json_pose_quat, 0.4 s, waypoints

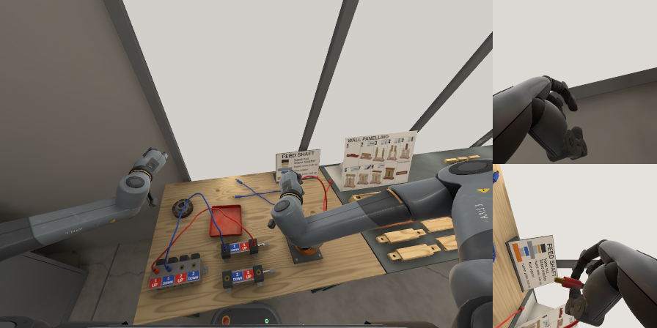R 507 -195 274, 42 -69 -59, 91 33 26, 3, tips 17 31 107, 25 56 109, 6 45 63, -14 43 56. L 597 379 320, 62 69 -39, -78 59 -19, 14, tips 18 -25 108, 26 -68 109, 6 -44 75, -13 -40 67. Base. Camera 131 -1 771, 70 0 -71, 0 -100 0
{"right": {"position": [0.507, -0.195, 0.274], "rotation": [0.424, 0.556, 0.698, -0.154], "gripper": 0.003, "thumb": [0.017, 0.031, 0.107], "index": [0.025, 0.056, 0.109], "middle": [0.006, 0.045, 0.063], "ring": [-0.014, 0.043, 0.056]}, "left": {"position": [0.597, 0.379, 0.320], "rotation": [0.526, -0.416, 0.721, 0.173], "gripper": 0.014, "thumb": [0.018, -0.025, 0.108], "index": [0.026, -0.068, 0.109], "middle": [0.006, -0.044, 0.075], "ring": [-0.013, -0.040, 0.067]}, "base": [0.000, 0.000, 0.000]}

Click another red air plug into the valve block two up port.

{"right": {"position": [0.486, -0.144, 0.289], "rotation": [0.484, 0.462, 0.733, -0.121], "gripper": 0.001, "thumb": [0.020, 0.041, 0.103], "index": [0.024, 0.048, 0.104], "middle": [0.006, 0.045, 0.064], "ring": [-0.013, 0.042, 0.056]}, "left": {"position": [0.597, 0.380, 0.320], "ring": [-0.013, -0.041, 0.066]}}
